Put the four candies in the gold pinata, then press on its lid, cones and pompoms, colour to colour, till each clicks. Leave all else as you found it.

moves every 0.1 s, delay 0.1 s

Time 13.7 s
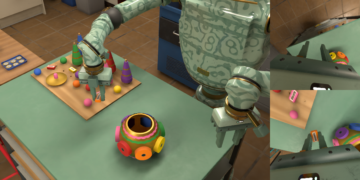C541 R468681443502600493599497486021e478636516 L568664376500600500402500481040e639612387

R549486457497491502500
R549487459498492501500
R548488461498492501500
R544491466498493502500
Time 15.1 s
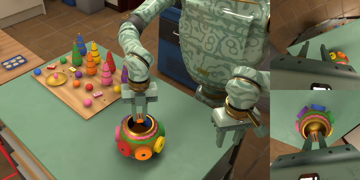C541 R506673410501599488600500509021e498630488 L568664376500600500402500481040e639612388

hold
hold
R501508499500499500500
R502517498
R502526497
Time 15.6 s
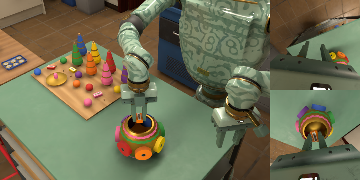C541 R506674410501599488600500510021e499631488 L568664376500600500402500481040e639612388

R501532497
R501534497
R501531497
R501525497
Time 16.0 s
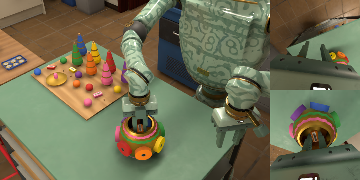C541 R507687408501599489599500510021e502637487 L568664376500600500402500481040e639612388

R501517498499500500512
R500508500
hold
hold
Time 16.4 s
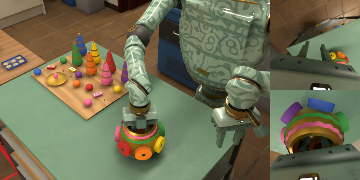C541 R507695407501599488599500510033e505640487 L568664376500600500402500481040e639612388

hold
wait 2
R500485502
R500470503
R500459505
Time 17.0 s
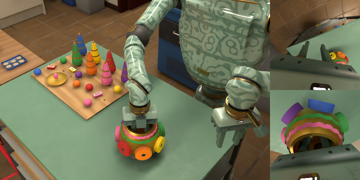C541 R507693407501599488600500510033e504640487 L568664376500600500402500481040e639612388

R500455506
R498461507501501500500
R494471509501502500503
R484482517502506499500
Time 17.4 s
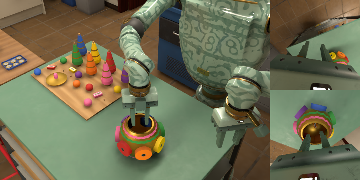C541 R506676410501599488600500509033e499632488 L568664376500600500402500481040e639612388

R473491526502510499500
R462500535503514499500
R456505540504516499500
R453508543504518499500
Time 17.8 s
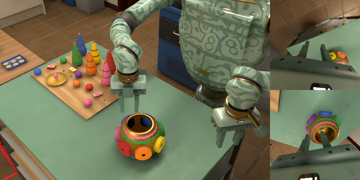C541 R495671420500600490600500495036e489631497 L568664376500600500402500481040e639612388

R453509544504518499500
R454509544504519499500
R455508544504519500500
R455509545504520501500
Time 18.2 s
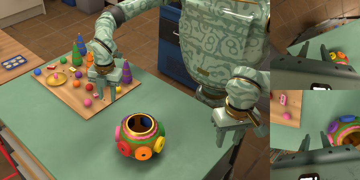C541 R475675439500600496595499468036e478631513 L568664376500600500402500481040e639612388

R457509545503520501500
R457508546502520501500
R457507547502520501500
R457507548502521502500
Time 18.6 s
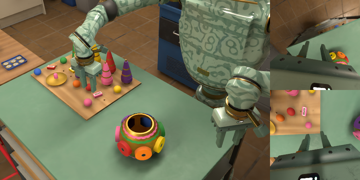C541 R457679456498600500583501445036e472631529 L568664376500600500402500481040e639612388

R458508547502521503500
R460507547501522503500
R461507549500522503500
R460507549500521504500
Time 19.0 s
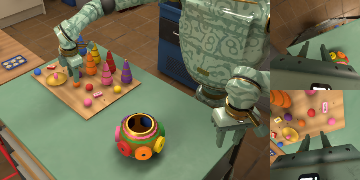C541 R436683479496600503558505418036e469631543 L568664376500600500402500481040e639612388

R461507550500522505500
R461506550499523506500
R462506550497522507500
R462507551496522507500
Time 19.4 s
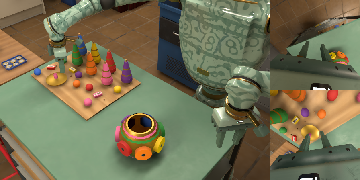C541 R419686500491599505527507404036e469631555 L568664376500600500402500481040e639612388

R463507551496522507500
R468506544496520507500
R475507535497516506500
R483511521498509504500
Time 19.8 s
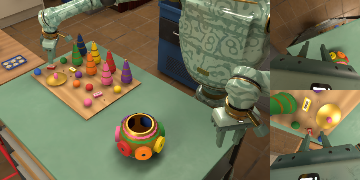C541 R404689519484599503498503400036e470631564 L568664376500600500402500481040e639612388

R491514509499503502500
R497510502500501501500
hold
hold
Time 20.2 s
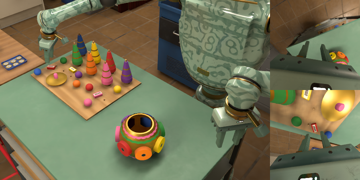C541 R398694527480598503485500401036e471632564 L568664376500600500402500481040e639612388

hold
R500500500
hold
R500504500
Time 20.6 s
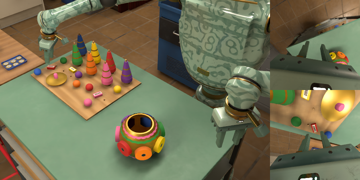C541 R398694527479598503485500401036e471632564 L568664376500600500402500481040e639612388

R499511500
R497517500
R496522501500501500500
R497521501
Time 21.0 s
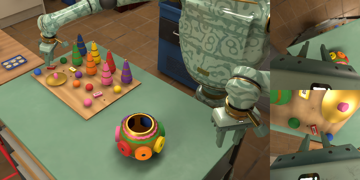C541 R397699527479598503485500401036e471634562 L568664376500600500402500481040e639612388

R497517501
R498511501
hold
hold
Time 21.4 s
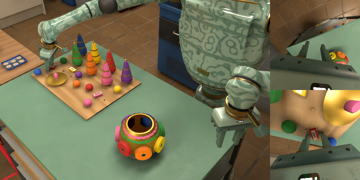C541 R396707527480598503485500401036e471638557 L568664376500600500402500481040e639612388

R500500500500500500464
hold
hold
hold
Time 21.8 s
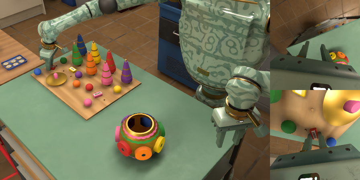C541 R396707527480598503485500401021e471638557 L568664376500600500402500481040e639612388

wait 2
R501489500
R503479497500499500500
R510477486500495498500
R519480473501490497500
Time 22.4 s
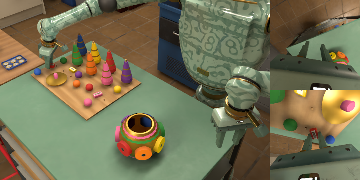C541 R396702527479598503485500401021e471636559 L568664376500600500402500481040e639612388

R527479461501486496500
R533478454501483495500
R537479450500482495500
R538481449500482495500
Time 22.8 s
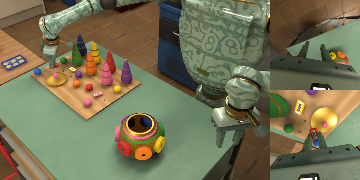C541 R407693512484599501505502400021e470634559 L568664376500600500402500481040e639612388

R539484449500482495500
R540486448500483496500
R540488450500483497500
R541489451500483497500
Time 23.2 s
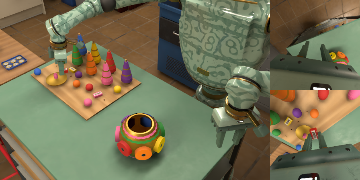C541 R422687492489599498528501404021e470633552 L568664376500600500402500481040e639612388

R542491451500484498500
R542491452500485499500
R543491453499485499500
R544491453499485498500
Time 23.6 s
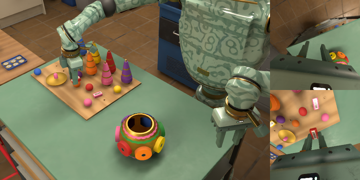C541 R442682468493600496553500415021e470633539 L568664376500600500402500481040e639612388

R545491454499486499500
R545492455499487500500
R546491456499487500500
R547491456499487500500
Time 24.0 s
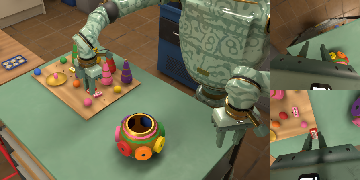C541 R461678448495600494570499428021e474632523 L568664376500600500402500481040e639612388

R547491457498488500500
R547492459498488501500
R548491459499489501500
R548491460499490501500
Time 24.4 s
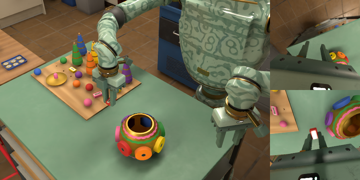C541 R479675431496600492581498441021e482630506 L568664376500600500402500481040e639612388

R546491462498490501500
R542493466498491502500
R529499476499494501500
R516505486499497501500
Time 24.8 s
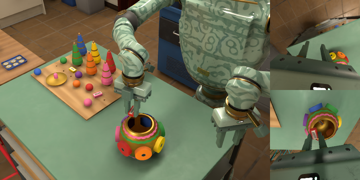C541 R502671413495599490590500456021e495627490 L568664376500600500402500481040e639612388

R505505495
hold
hold
hold
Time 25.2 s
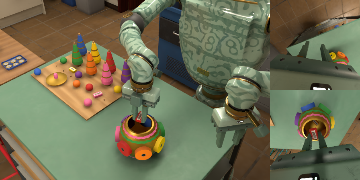C541 R506673409495599489591500458021e499627487 L568664376500600500402500481040e639612388

R500508499
R500518498
R500526498500499500500
R499532497
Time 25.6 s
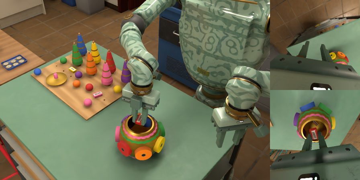C541 R506675409495599489591500458021e500629486 L568664376500600500402500481040e639612388

R499534497500500500500
R499531497
R499524498
R499517499500500500512
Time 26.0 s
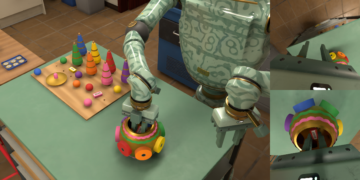C541 R505691407495599490591500459021e504636485 L568664376500600500402500481040e639612388

R499509499
R500502500
hold
hold
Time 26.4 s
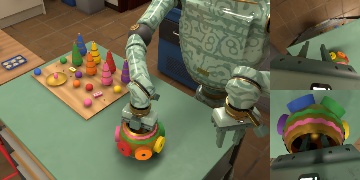C541 R505696406495599490591500459033e506638485 L568664376500600500402500481040e639612388

hold
R501486502
R502471503
R503459504
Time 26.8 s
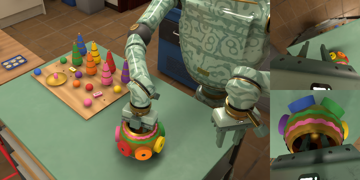C541 R505695407495599490591500459033e505637485 L568664376500600500402500481040e639612388

R502455506
R501460506500499500500
R498469507499497500519
R491481514499492501500
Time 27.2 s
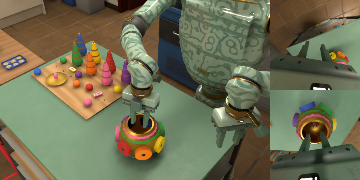C541 R506676409495599489591500459033e500630487 L568664376500600500402500481040e639612388

R481492522499486502500
R471503532499481503500
R464510540499477504500
R463514545500478503500
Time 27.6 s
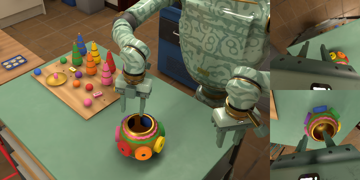C541 R498672418494599486597503478052e490631496 L568664376500600500402500481040e639612388

R464515548502481502500
R465516550504483502500
R467516551505485501500
R468516551506485500500
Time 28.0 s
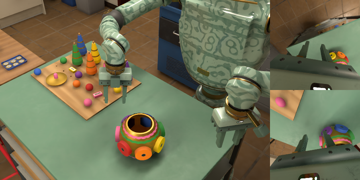C541 R482678438494599485599507508052e478638517 L568664376500600500402500481040e639612388

R470517552507485500500
R471517554507483499500
R473516553507482498500
R477515547506484498500
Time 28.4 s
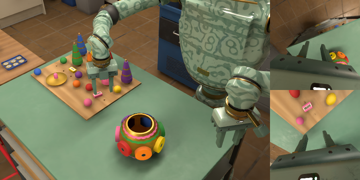C541 R469685460497600493595505531052e473641536 L568664376500600500402500481040e639612388

R482514536505487498500
R490516521503492499500
R497517508502497500500
R500511502501499500500
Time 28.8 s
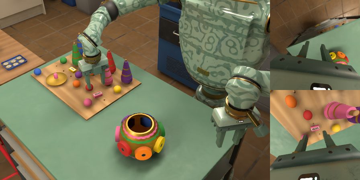C541 R461692476500600499587500550052e472642548 L568664376500600500402500481040e639612388

hold
hold
hold
hold
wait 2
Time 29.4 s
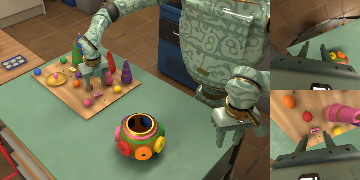C541 R461695476500600500586500550052e473644548 L568664376500600500402500481040e639612388

R501499500
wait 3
R500507500
R500515500
R501521501
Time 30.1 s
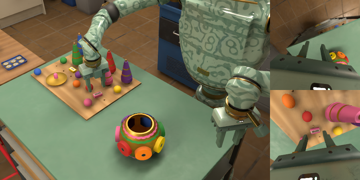C541 R461697476500600500586500550052e473644548 L568664376500600500402500481040e639612388

R500522501
R500519501
R500514500
R500507500
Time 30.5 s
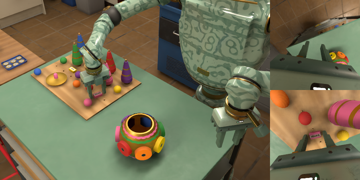C541 R461706476500600500586500550052e475648548 L568664376500600500402500481040e639612388

hold
hold
R501500501500500500460
R501500500500500500460
R501500500500500500462
